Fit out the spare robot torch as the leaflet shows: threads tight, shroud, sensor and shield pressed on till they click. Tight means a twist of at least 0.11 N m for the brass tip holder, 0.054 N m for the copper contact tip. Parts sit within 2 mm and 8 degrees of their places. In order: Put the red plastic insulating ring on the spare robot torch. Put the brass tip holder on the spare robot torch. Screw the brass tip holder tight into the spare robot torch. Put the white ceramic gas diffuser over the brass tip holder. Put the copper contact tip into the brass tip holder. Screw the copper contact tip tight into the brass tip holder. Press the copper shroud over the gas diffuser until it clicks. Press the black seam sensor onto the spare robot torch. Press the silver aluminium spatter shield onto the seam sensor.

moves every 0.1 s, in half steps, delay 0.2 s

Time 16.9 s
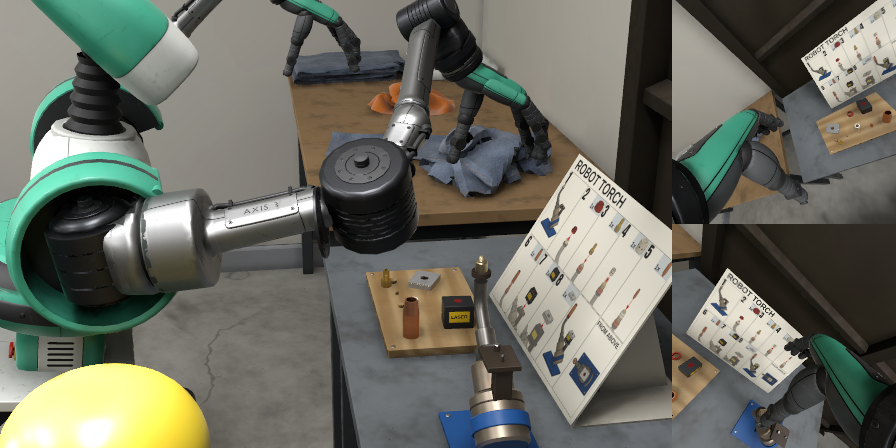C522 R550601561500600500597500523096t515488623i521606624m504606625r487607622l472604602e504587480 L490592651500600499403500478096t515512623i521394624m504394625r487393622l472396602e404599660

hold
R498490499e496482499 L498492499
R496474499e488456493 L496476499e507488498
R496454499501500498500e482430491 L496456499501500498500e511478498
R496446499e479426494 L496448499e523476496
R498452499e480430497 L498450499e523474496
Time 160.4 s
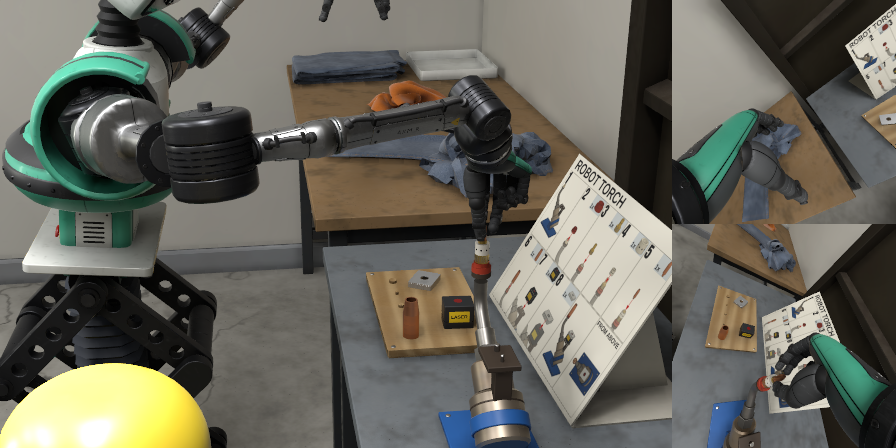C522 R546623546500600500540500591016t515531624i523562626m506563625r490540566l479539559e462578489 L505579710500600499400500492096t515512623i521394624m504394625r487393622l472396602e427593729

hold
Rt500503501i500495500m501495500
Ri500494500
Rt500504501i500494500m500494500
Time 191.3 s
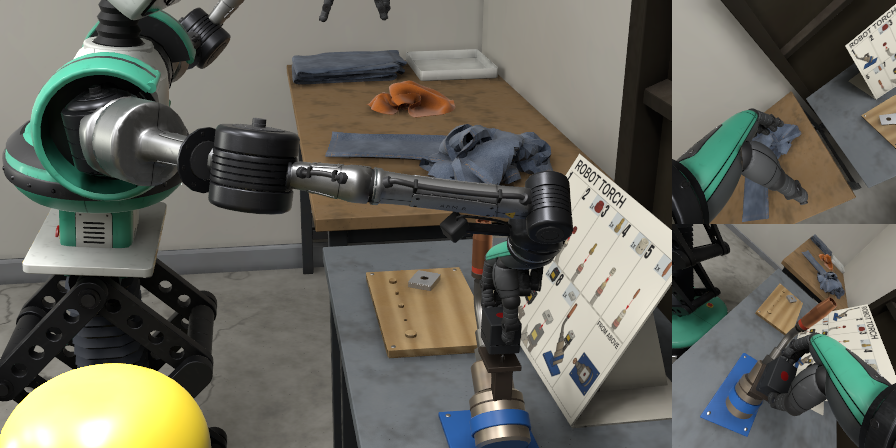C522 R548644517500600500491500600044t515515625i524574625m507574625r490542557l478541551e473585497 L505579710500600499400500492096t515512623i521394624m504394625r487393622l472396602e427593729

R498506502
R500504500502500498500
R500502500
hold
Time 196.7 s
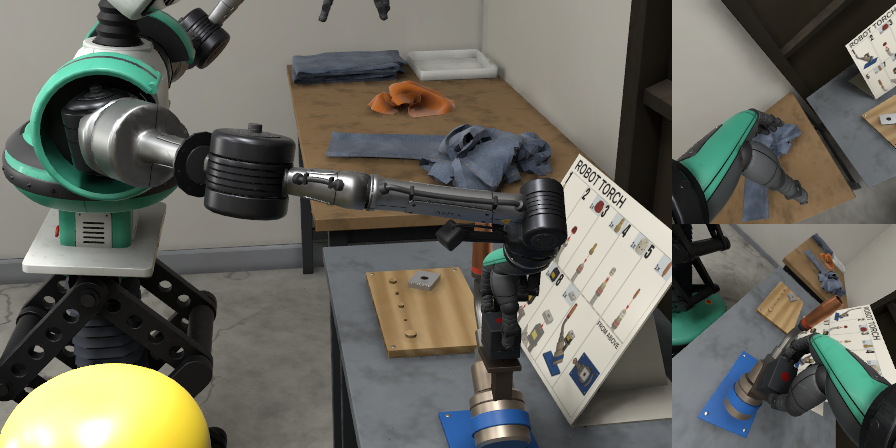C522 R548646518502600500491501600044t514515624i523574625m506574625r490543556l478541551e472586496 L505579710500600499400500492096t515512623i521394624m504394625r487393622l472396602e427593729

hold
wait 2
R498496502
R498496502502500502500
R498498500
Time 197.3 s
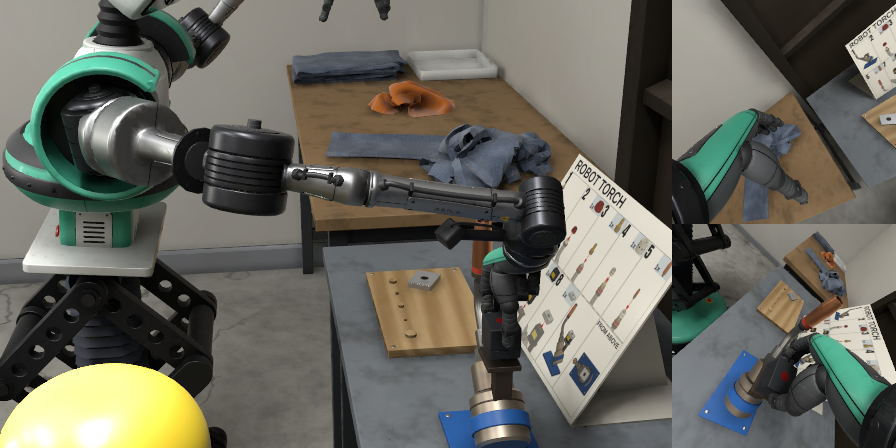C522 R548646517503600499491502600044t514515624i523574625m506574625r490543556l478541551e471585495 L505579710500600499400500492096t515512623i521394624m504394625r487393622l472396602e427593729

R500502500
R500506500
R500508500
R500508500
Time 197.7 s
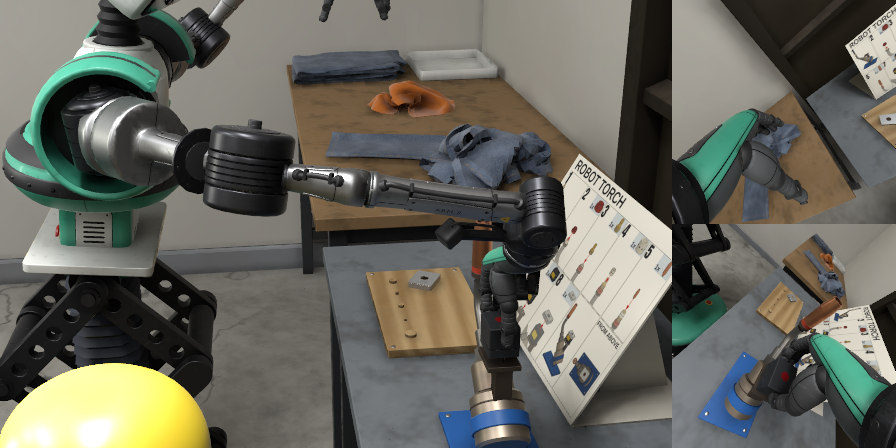C522 R548646518502600500491501600044t514515624i523574625m506574625r490543556l478541551e471585496 L505579710500600499400500492096t515512623i521394624m504394625r487393622l472396602e427593729

R500510500
R500512500
R500514500
hold
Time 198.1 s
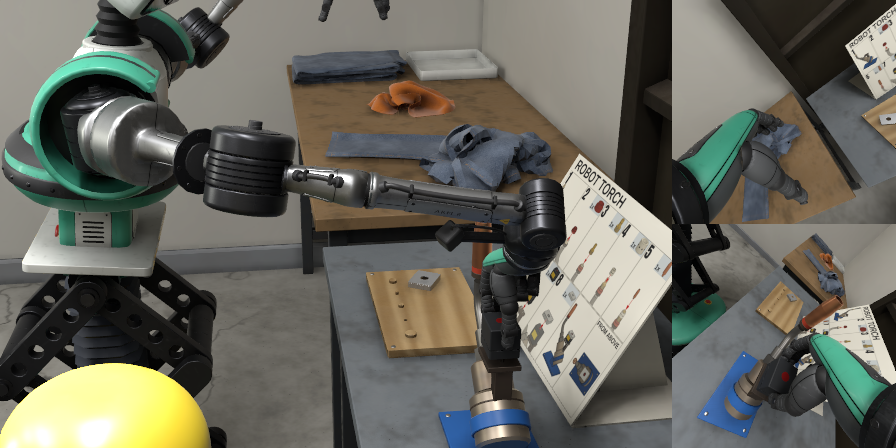C522 R548646518503600500491500600044t514515624i523574625m506574625r490543556l478541551e472585496 L505579710500600499400500492096t515512623i521394624m504394625r487393622l472396602e427592729

hold
R500510498
R500504498496500501500
R500500500
R500496500
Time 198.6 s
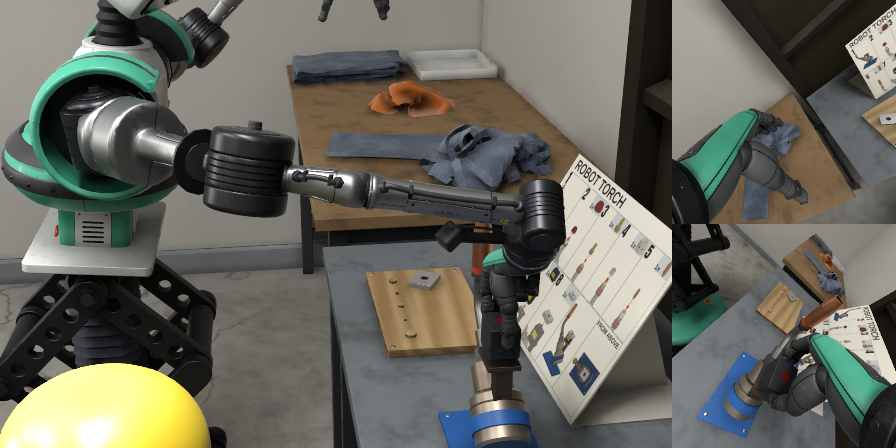C522 R548646518503600500491500600044t514514624i523574625m506574625r490543556l478541551e472585496 L505579710500600499400500492096t515512623i521394624m504394625r487393622l472396602e427593729

R500496498
hold
hold
hold
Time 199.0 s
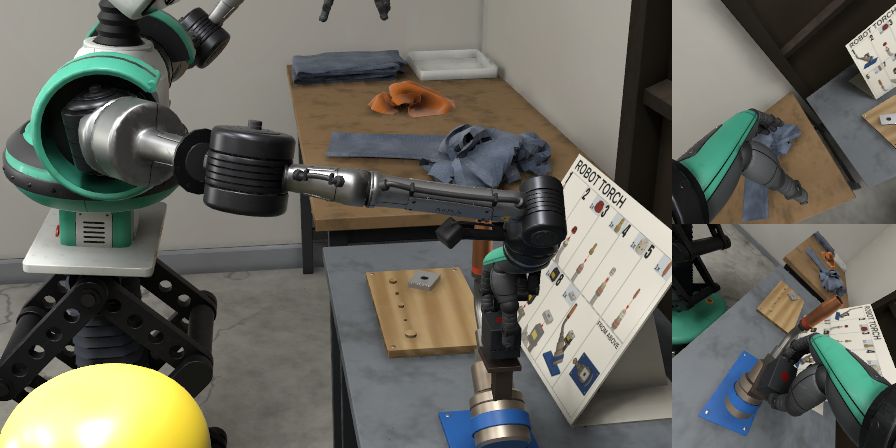C522 R548646518503600498491502600044t514515624i523574625m506574625r490543556l478541551e471585496 L505580710500600499400500492096t515512623i521394624m504394625r487393622l472396602e427593729

R498496500
R498494500502500500500
hold
hold
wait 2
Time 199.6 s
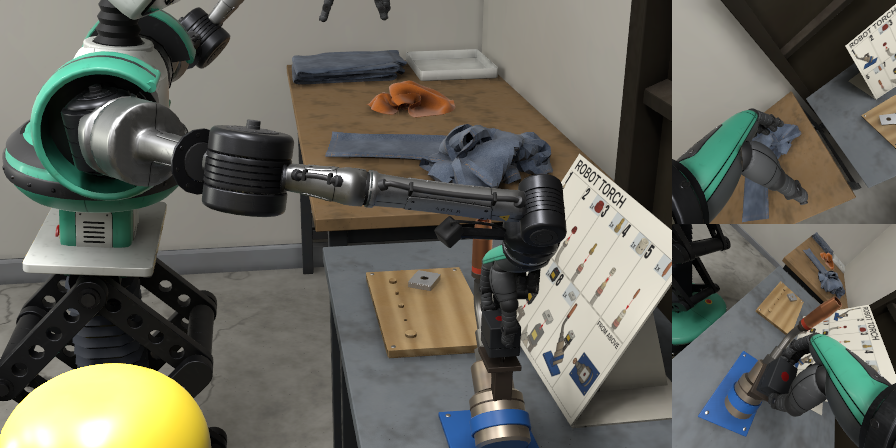C522 R548645517503600499491501600044t514515624i523574625m506574625r490543556l478541551e471585495 L505579710500600499400500492096t515512623i521394624m504394625r487393622l472396602e427593729

R500500502500500502500
R500502502
R500504500
R500504500
R500504500
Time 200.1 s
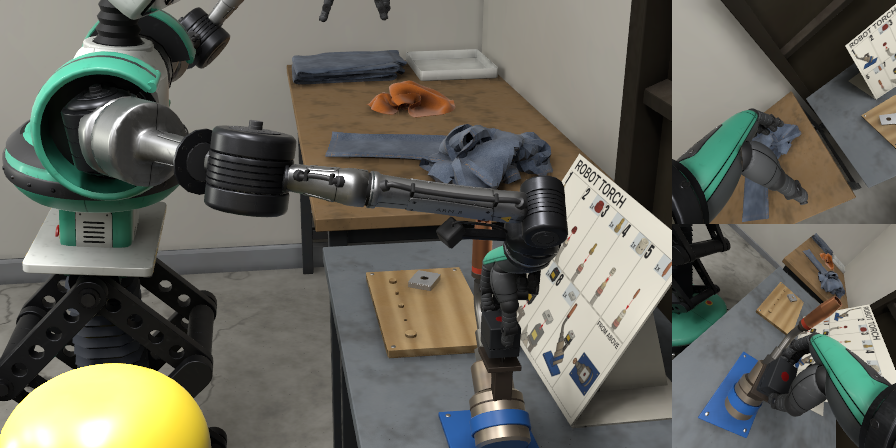C522 R548646518502600499491501600044t514515624i523574625m506574625r490543556l478541551e472585496 L505579710500600499400500492096t515512623i521394624m504394625r487393622l472396602e427593729

R500506500
R500510500
R500512500
R500514500
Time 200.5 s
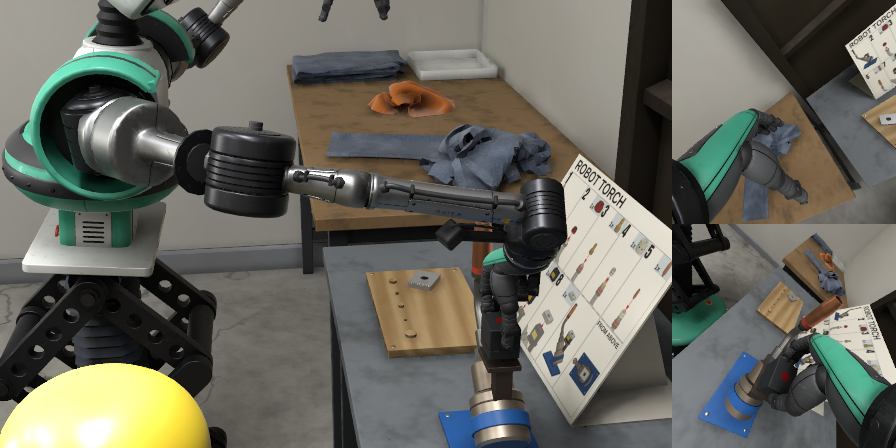C522 R548646518502600500491501600044t514515624i523574625m506574625r490543556l478541551e472585496 L505579710500600499400500492096t515512623i521394624m504394625r487393622l472396602e427593729

hold
R500516500500500502500
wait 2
R500510500498500500500
R500504500496500499500i500490499
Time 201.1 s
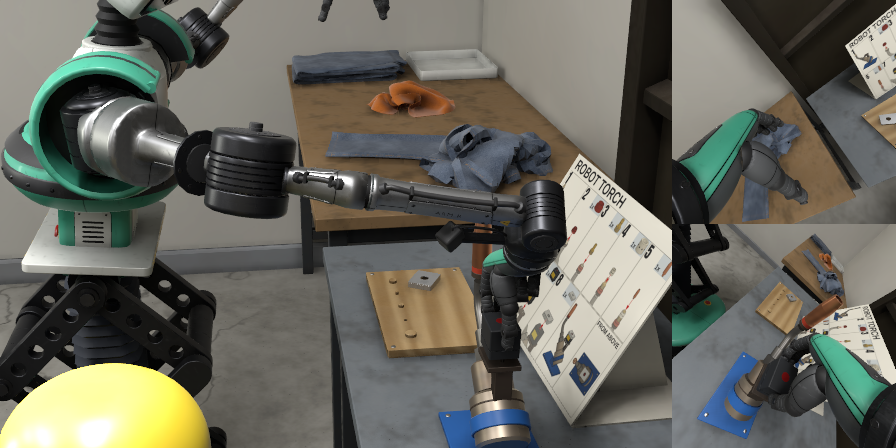C522 R548647518502600500492500600044t514514624i523573625m506573625r490543556l478541551e472586496 L505579710500600499400500492096t515512623i521394624m504394625r487393622l472396602e427593729

R500500500
R500496498
R500496498498500500500
Rt502528494i499488498m500486496
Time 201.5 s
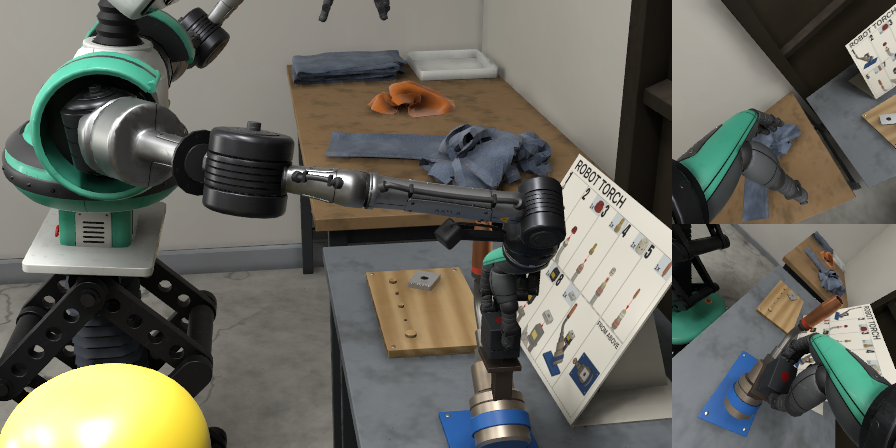C522 R548646518503600499491501600044t514515624i524574625m506574625r490543556l478541551e471585496 L505579710500600499400500492096t515512623i521394624m504394625r487393622l472396602e427593729

hold
hold
hold
R500496500502502502500
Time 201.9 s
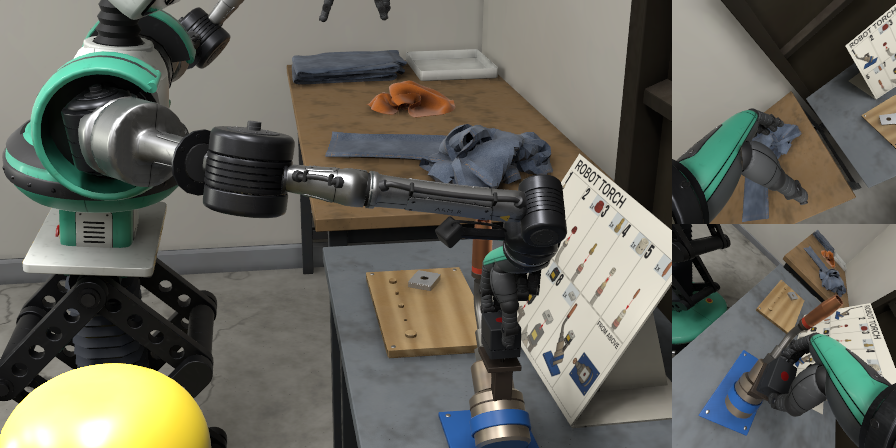C522 R548646518503600498492502600044t514515624i524574626m507574625r490543556l478541551e471585495 L505579710500600499400500492096t515512623i521394624m504394625r487393622l472396602e427593729

R500496500505502503500
R500496500
hold
R500498500502500500500
hold
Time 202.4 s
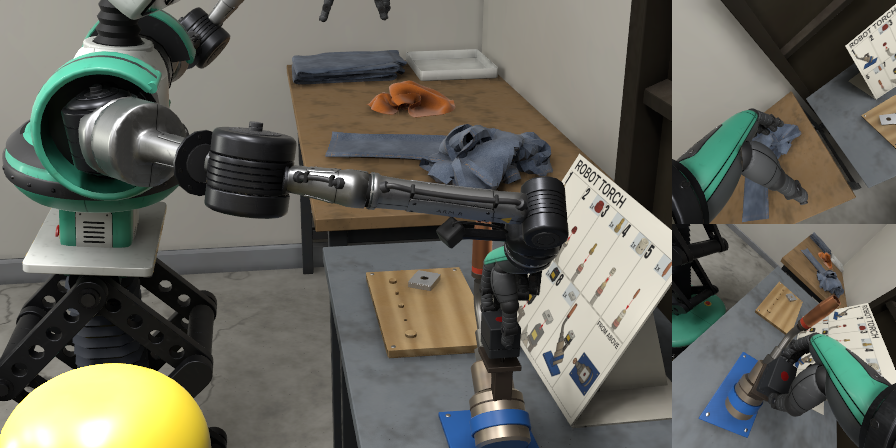C522 R548646518501600500492500600044t514515624i524574626m507574625r490543556l478541551e472585496 L505579710500600499400500492096t515512623i521394624m504394625r487393622l472396602e427593729

hold
R500496500500520500500
R500492500498540500500e465488468
R500490498500556500500e451484458
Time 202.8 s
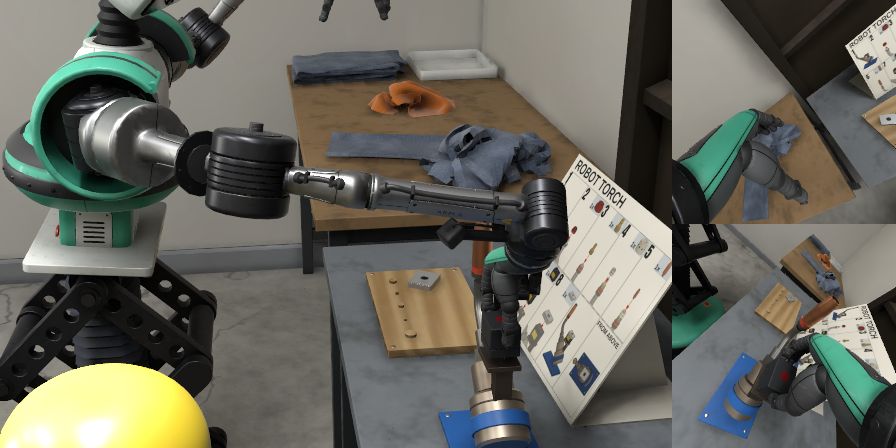C522 R548646518501600501492499600044t514515624i524574626m507574625r490543556l478541551e472586496 L505579710500600499400500492096t515512623i521394624m504394625r487393622l472396602e427593729

R500490500500564500500t503528494
R500490498500574500500
R500488500500580500500
R500488498500588498500
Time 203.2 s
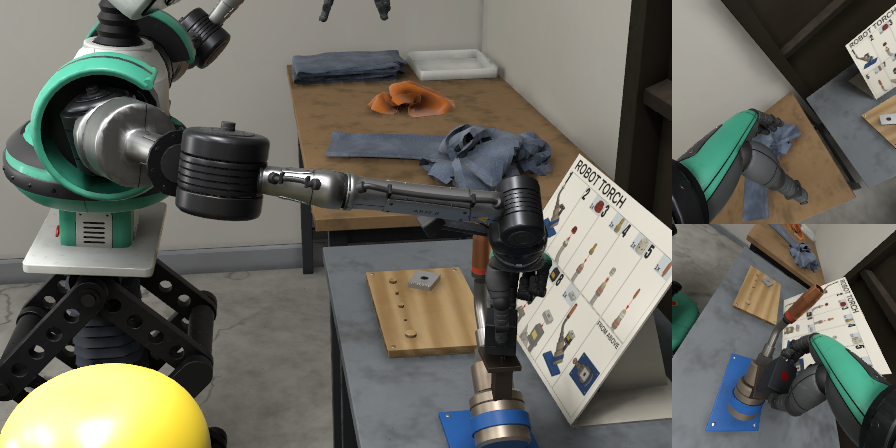C522 R548644517501600500527500596044t514515624i524574626m507574625r490543556l478541551e463583489 L505579710500600499400500492096t515512623i521394624m504394625r487393622l472396602e427593729

R500490500500592498500e443492470
R500490500500592498500
R500490502500588500500
R500494500500588500500e486508492
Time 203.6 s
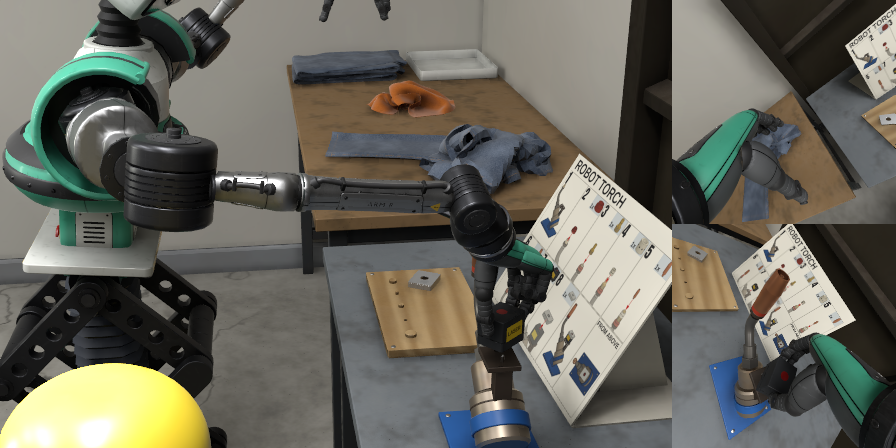C522 R548643517501600499576500565044t515515624i524574626m507574625r490543556l478541551e451582481 L505580710500600499400500492096t515512623i521394624m504394625r487393622l472396602e427593729

R502494498500590500500
R501496496500592500500
R504492497498596500500
R500498498498600500500
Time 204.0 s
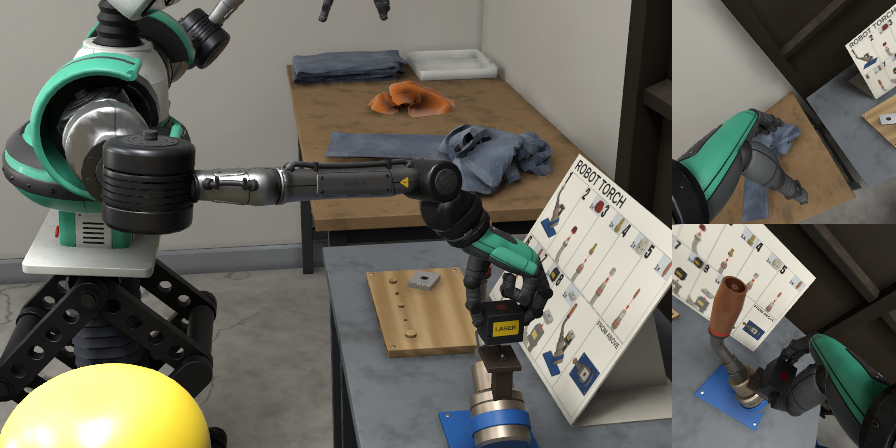C522 R548642517500600500600500509044t515515624i524574626m507574625r490543556l478541551e447583480 L505580710500600499400500492096t515512623i521394624m504394625r487393622l472396602e427593729

R498500498498600500500
R500502498498598500500
R500504498496592501500
R498508498496586503500t504528493i498488497m499486495
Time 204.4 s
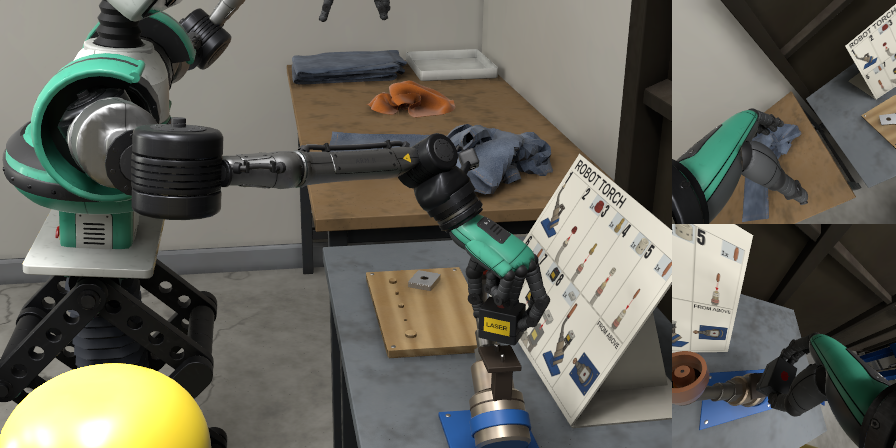C522 R548641517501600501588500453044t515515624i524574626m507574625r490543556l478541551e455580484 L505579710500600499400500492096t515512623i521394624m504394625r487393622l472396602e428593729

R498510498498578502500e560494550
R498510498498570502500e552494547
R496510499498560502500e542500541
R496510501498546502500e533506533
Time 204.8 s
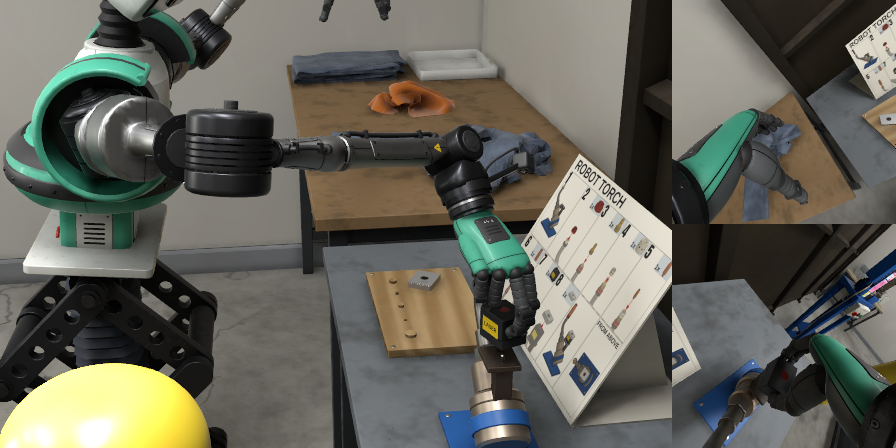C522 R548643517501600500539500408044t516515624i524575626m506574625r490543556l478541551e468578493 L505580710500600499400500492096t515512623i521394624m504394625r487393622l472396602e427593729

R498506500500524500500t501527494i499487498e515504515
R500500500500508500500
hold
hold
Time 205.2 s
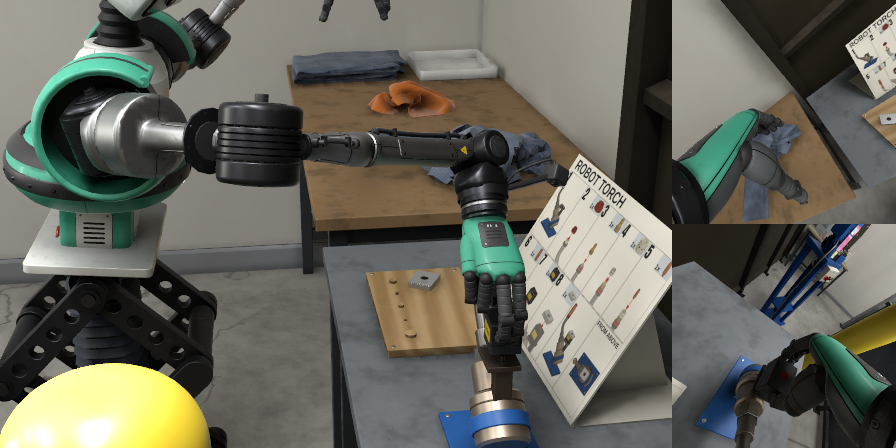C522 R548645517501600499507499400044t517515624i523575625m506574625r490543556l478541551e474579499 L505580710500600499400500492096t515512623i521394624m504394625r487393622l472396602e427593729

hold
Rt500527494
R498500500500496500500
R496504501500490498500
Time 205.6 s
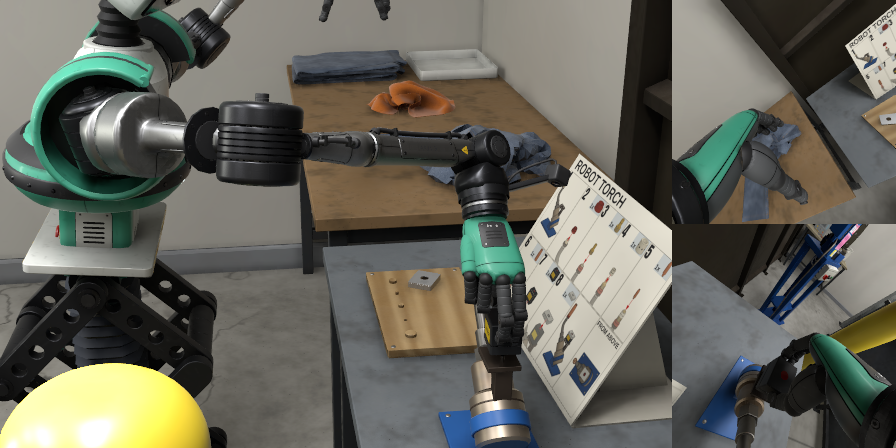C522 R548645516500600499507499400044t517515624i524575626m506574625r490543556l478541551e474578500 L505579710500600499400500492096t515512623i521394624m504394625r487393622l472396602e427593729

R494506499502488498500
hold
hold
R500498500500498500500
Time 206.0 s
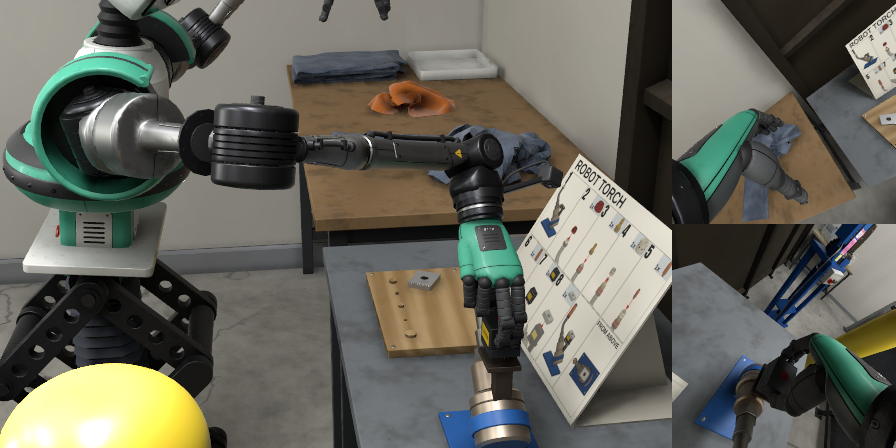C522 R547646516501600500513500401044t516515624i524575626m506574625r490543556l478541551e473579498 L505579710500600499400500492096t515512623i521394624m504394625r487393622l472396602e427593729

hold
R500498500t500527494
hold
R500498500500504500500
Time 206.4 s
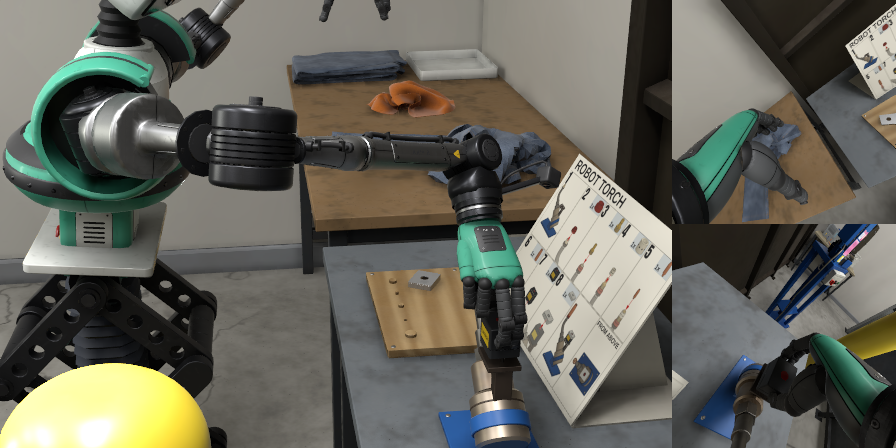C522 R547646516501600500514500401044t516515624i524575626m506574625r490543556l478541551e473579497 L505580710500600499400500492096t515512623i521394624m504394625r487393622l472396602e427593729

R500498500500506500500
R500500500
R500502500
R500504500
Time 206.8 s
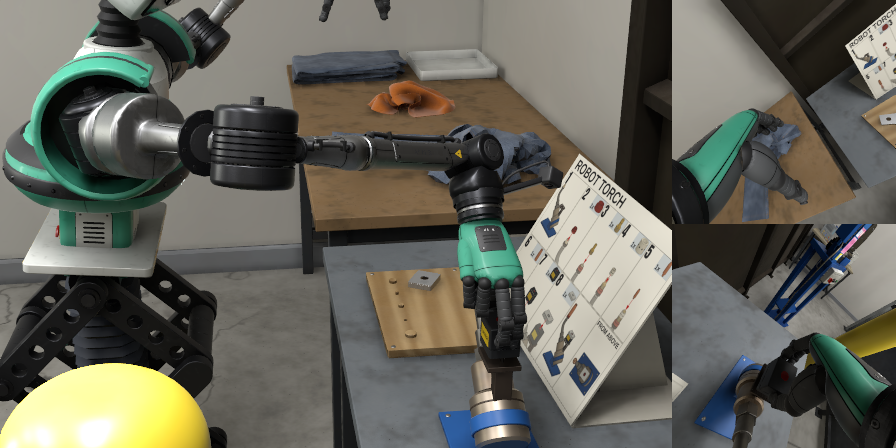C522 R548646516501600500511500401044t514515624i524574626m506574625r490543556l478541551e473579498 L505579710500600499400500492096t515512623i521394624m504394625r487393622l472396602e427593729

R500506500
R500506500
R500506500
R498504500
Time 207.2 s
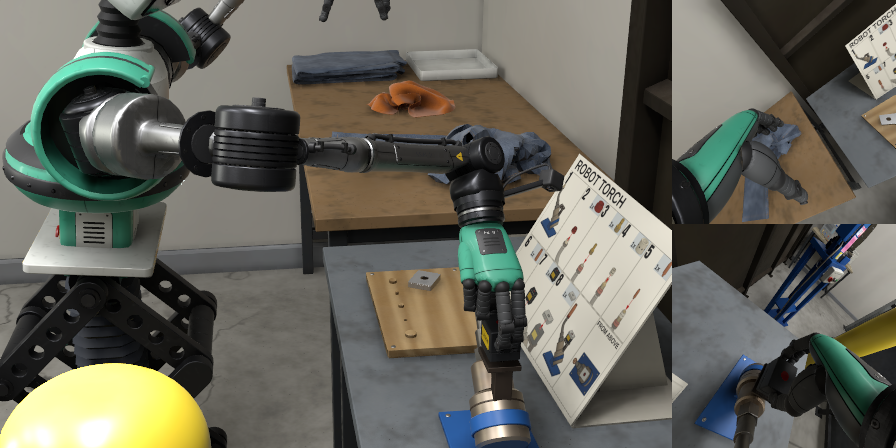C522 R548647516501600500511500401044t514515624i524574626m506574625r490543556l478541551e473579498 L505579710500600499400500492096t515512623i521394624m504394625r487393622l472396602e427593729

R498504500
hold
R500502500
hold
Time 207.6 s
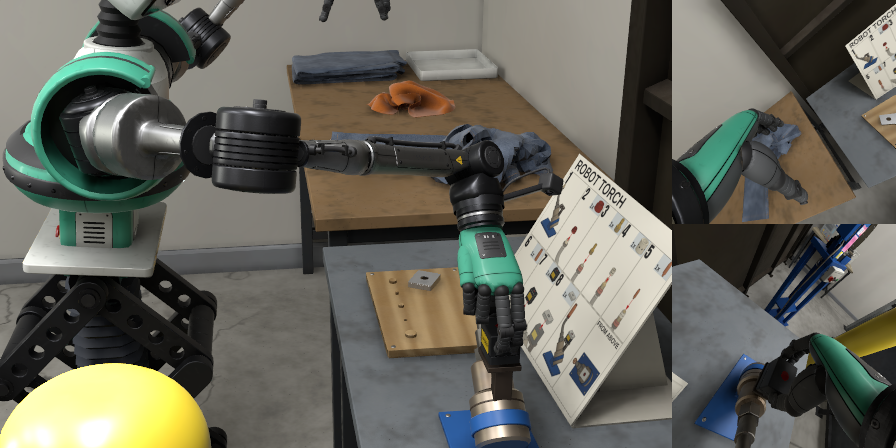C522 R548648516501600500511500401044t514515624i524574626m506574625r490543556l478541551e473580498 L505579710500600499400500492096t515512623i521394624m504394625r487393622l472396602e427593729

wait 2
Rt502534491i498483497m499482494
R500504500500502500500t502536490i498482496
R500508500500504500500m500481493
R500514500t503537489
R498520500500502502500
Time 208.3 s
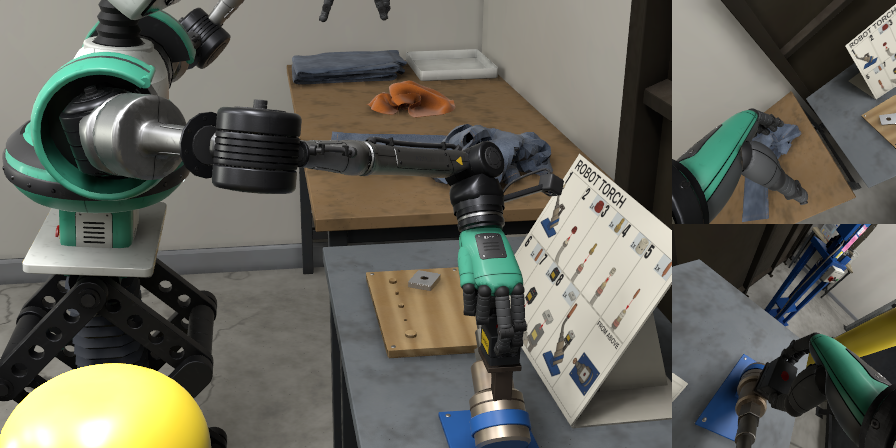C522 R548649516501600500511500401044t514515624i523574626m506574625r490543556l478541551e474580498 L505579710500600499400500492096t515512623i521394624m504394625r487393622l472396602e427593729

R498524500
R500528500
R500528498t504536490i498481495m498482495
hold
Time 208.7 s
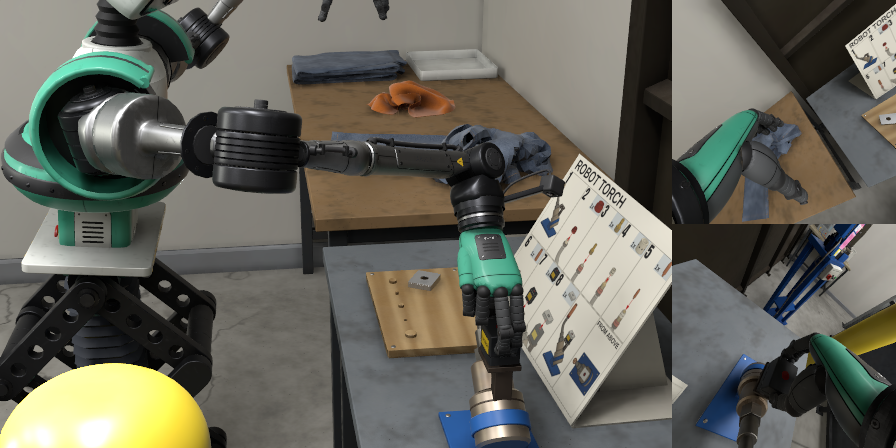C522 R548649516502600500509500400044t514516624i524574626m507575625r490543556l478541551e474580499 L504579711500600499400500492096t515512623i521394624m504394625r487393622l472396602e427593729

R500518498
R498510498
R498502498
R498498500
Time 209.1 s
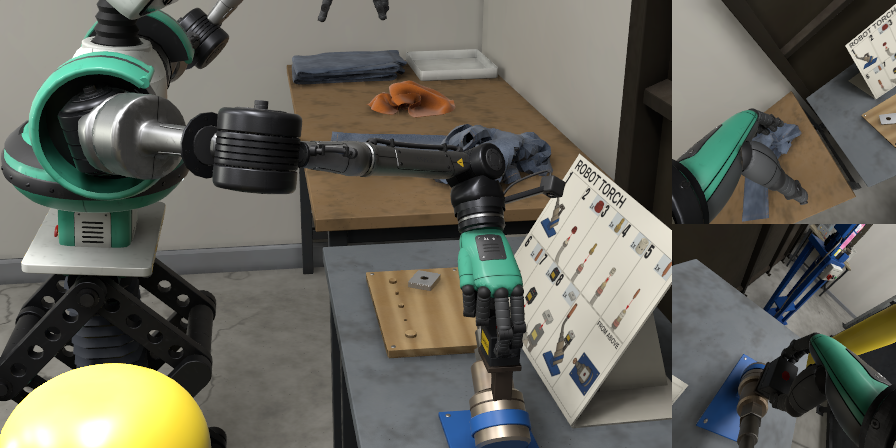C522 R548649516502600500509500400044t513516624i523574625m506575625r490543556l478541551e474581499 L504580711500600499400500492096t515512623i521394624m504394625r487393622l472396602e427593729

R498494500
R498494500
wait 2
R498494500500498500500t502519497i499491498m500490497
R498494500500496500500t499500500i500499500m500499500e498492498
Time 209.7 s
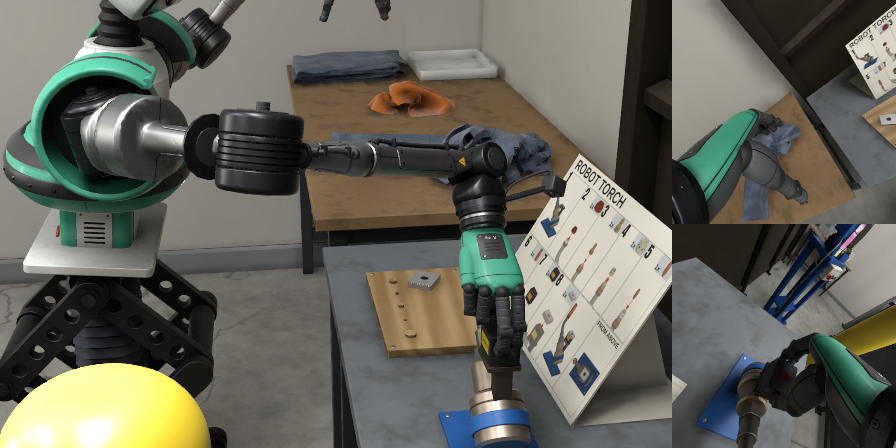C522 R548649516501600500509500400044t514516624i523574625m506575625r490543556l478541551e474580499 L505579710500600499400500492096t515512623i521394624m504394625r487393622l472396602e427593729

R498494500500496498500t500499500i500501500m500501500e498492498
R498492500500496498500t500499500i500502500m500502500
R500478500500496500500t500499500i500502500m500502500
R496464503t500498500i500502500m500503500
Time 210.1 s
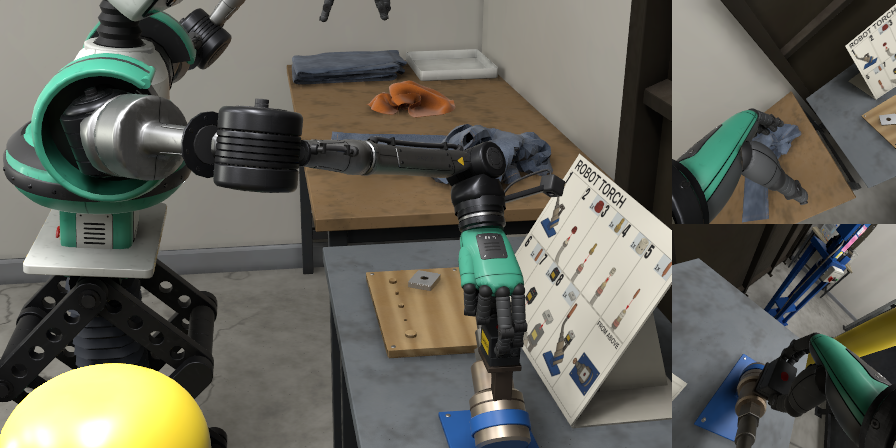C522 R548648516501600500511500401047t514513624i523575626m506576626r490543556l478541551e474580499 L505580710500600499400500492096t515512623i521394624m504394625r487393622l472396602e427593729

R483452516500496500500t500494500i500507500m500508500r500498504l500499501
R464450535500492500500t501492500i500511500m500510500r500499503l501498505
R441462562500482500500t501494500i500509500r500498507l500499504
R425476586500470500500t501498500l500499503e479484486
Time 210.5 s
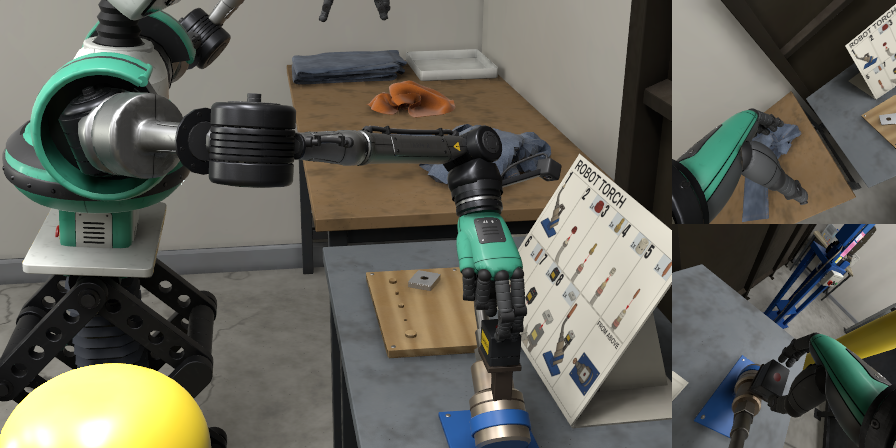C522 R546642517501600500514500401054t514511624i523579626m506580626r490543557l478541551e472578497 L505579710500600499400500492096t515512623i521394624m504394625r487393622l472396602e427593729

R418492603500452502500r500500504l500500502e484486489
R422500613500438502500r500500502e488490492
R431508619500424502500r500500502l501500502e498496500
R440514623500416502500e505496505
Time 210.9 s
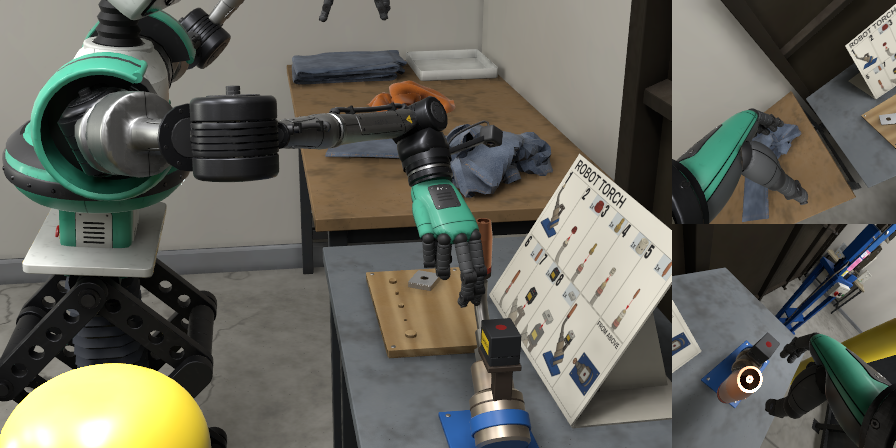C522 R533637533502600500533499406067t515505624i523588626m506587626r490541563l478539556e468575494 L505579710500600499400500492096t515512623i521394624m504394625r487393622l472396602e427593729

R450516623502410502500r500500502l500500502e510498512
R460518620503410504500l500500502e512496512
R469518618502408502500
R479520616500408502500
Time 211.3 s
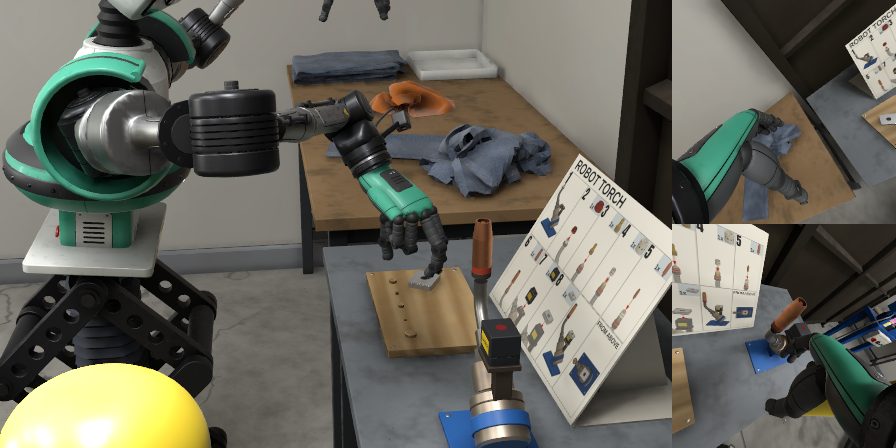C522 R520639557501600500578499437067t515506624i523588626m506587626r490541565l479539558e469574495 L505580710500600499400500492096t515512623i521394624m504394625r487393622l472396602e427593729

R487522616502408502500
R496524619502408502500e531502533
R505528621502408500500e534500542
R513530624502408500500e543506555
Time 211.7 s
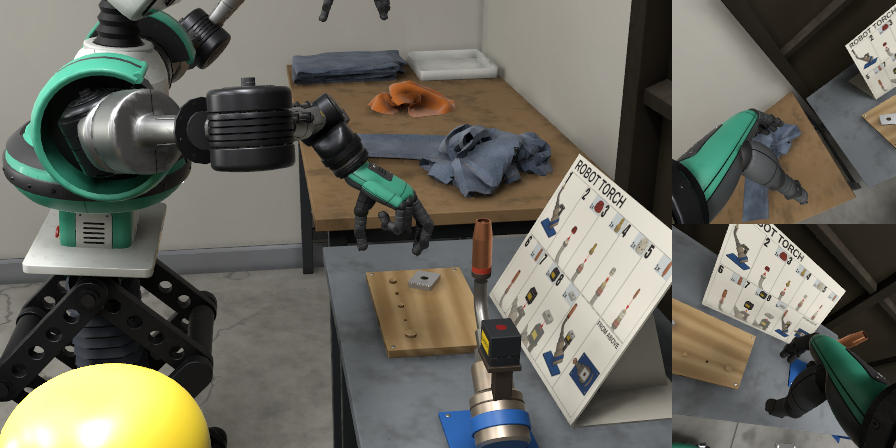C522 R515643580500600499600500495067t515506624i523588626m506587626r490541566l479539559e473574499 L505579710500600499400500492096t515512623i521394624m504394625r487393622l472396602e427593729

R524534626502410500500e547510564
R532540628504414499500e550512580
R542544626504422499500
R549552621504434499500
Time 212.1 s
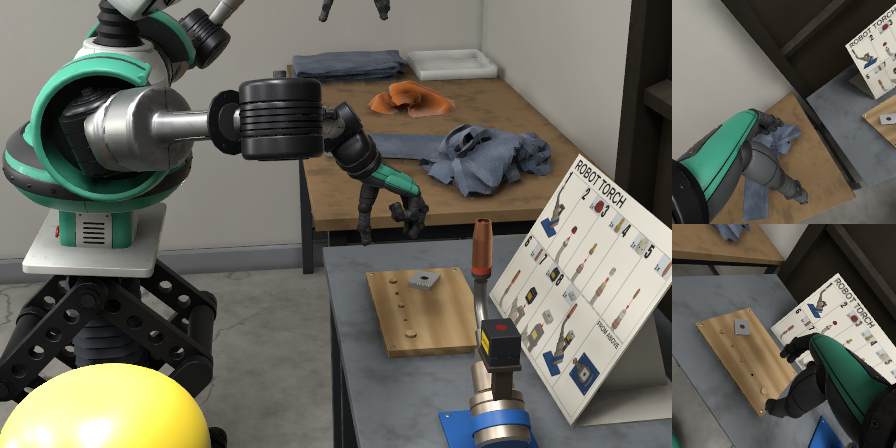C522 R517649604499600498583501555067t515506624i523588626m506587626r490541566l479539559e482575511 L505580710500600499400500492096t515512623i521394624m504394625r487393622l472396602e427593729

R555558610504450499500
R555564597504466499500
R549568578504480497500
R542572559
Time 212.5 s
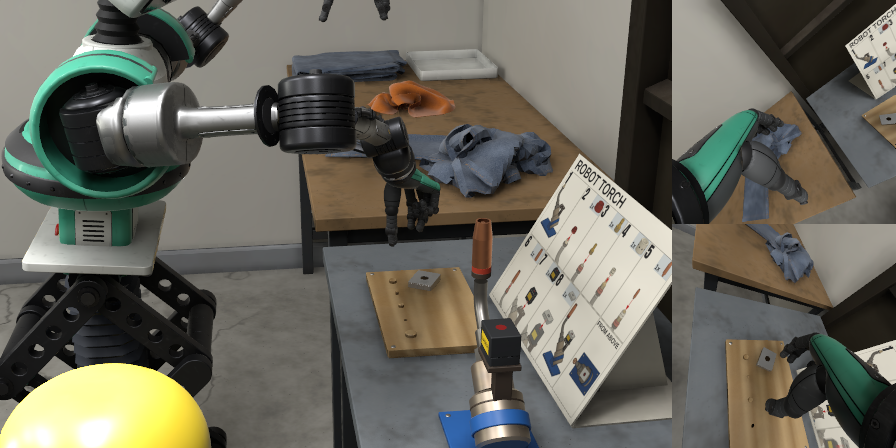C522 R524657625499600499553501585067t515506624i523588626m506587626r490541566l479539559e491580532 L505579710500600499400500492096t515512623i521394624m504394625r487393622l472396602e426592729

R529568535502498498500
R516564519e499542537
R507552507e501528524
R503538504
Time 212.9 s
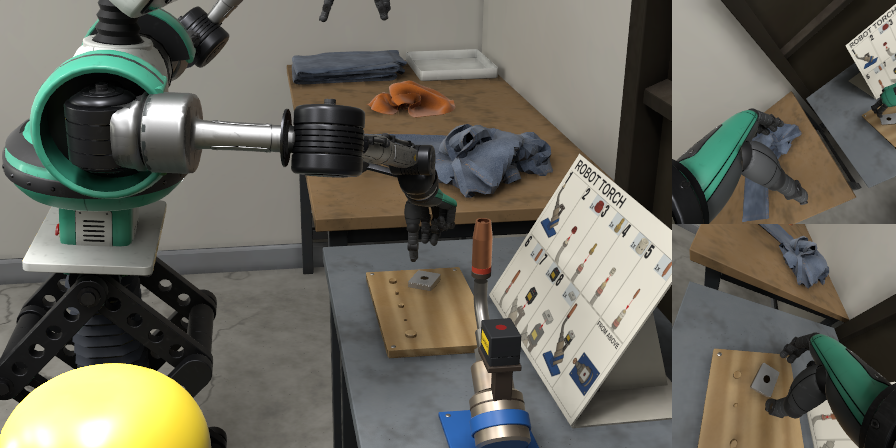C522 R534670640499600499542501591067t515506624i523588626m506587626r490541566l479539559e493594547 L505580710500600499400500492096t515512623i521394624m504394625r487393622l472396602e426592729

R502518502
hold
hold
hold
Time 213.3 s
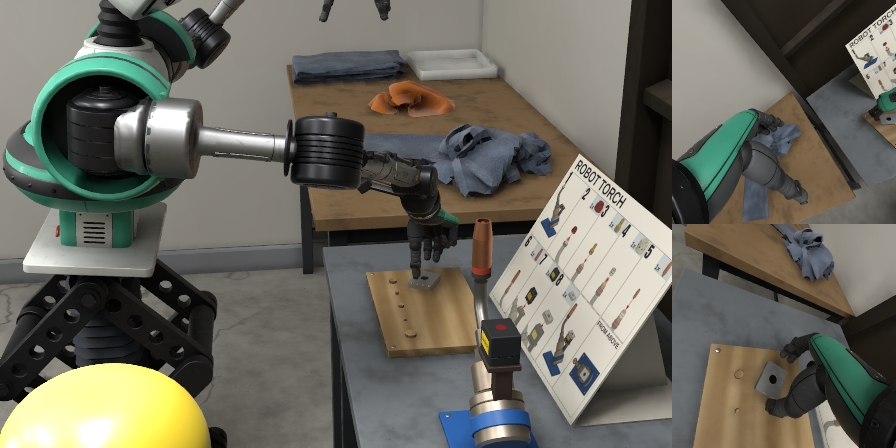C522 R535680642500600500542500591067t515506624i523588626m506587626r490541566l479539559e492598550 L505580710500600499400500492096t515512623i521394624m504394625r487393622l472396602e427593729

hold
R500510500
R502520500
R502526500
